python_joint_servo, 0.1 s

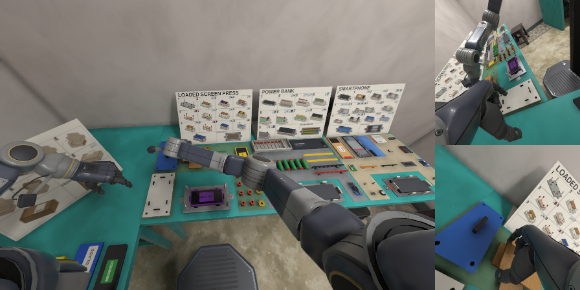R joints -17 60 -67 49 17 -69 70, 580 139 57, 3 0 -100, 100 0 3, 42, tips 15 8 124, 15 87 125, 6 44 68, -10 41 60, -21 40 54. L joints 90 82 -93 96 118 -78 -78, 364 342 170, 0 -1 -100, -18 98 -1, 54, tips 15 0 124, 15 -94 125, 6 -44 74, -10 -40 66, -21 -40 59. Torso joints 611. Base. Camera 112 -3 667, 65 -6 -76, -8 -100 0
right.servo_j([-0.304, 1.045, -1.164, 0.858, 0.297, -1.207, 1.215])
right.gripper.move(0.042)
right.move_thumb(0.015, 0.008, 0.124)
right.move_index(0.015, 0.087, 0.125)
right.move_middle(0.006, 0.044, 0.068)
right.move_ring(-0.010, 0.041, 0.060)
right.move_little(-0.021, 0.040, 0.054)
left.servo_j([1.570, 1.433, -1.631, 1.673, 2.063, -1.361, -1.369])
left.gripper.move(0.054)
left.move_thumb(0.015, 0.000, 0.124)
left.move_index(0.015, -0.094, 0.125)
left.move_middle(0.006, -0.044, 0.074)
left.move_ring(-0.010, -0.040, 0.066)
left.move_little(-0.021, -0.040, 0.059)
torso.move(0.611)
base.move(0.000, 0.000, 0.000)

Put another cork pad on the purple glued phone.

right.servo_j([-0.215, 1.002, -1.199, 1.124, 0.272, -1.383, 1.263])
right.gripper.move(0.028)
right.move_thumb(0.016, 0.030, 0.122)
right.move_index(0.017, 0.065, 0.123)
right.move_middle(0.006, 0.044, 0.065)
right.move_ring(-0.010, 0.041, 0.057)
right.move_little(-0.021, 0.040, 0.053)
left.servo_j([1.571, 1.432, -1.633, 1.673, 2.062, -1.360, -1.370])
left.move_ring(-0.010, -0.040, 0.065)
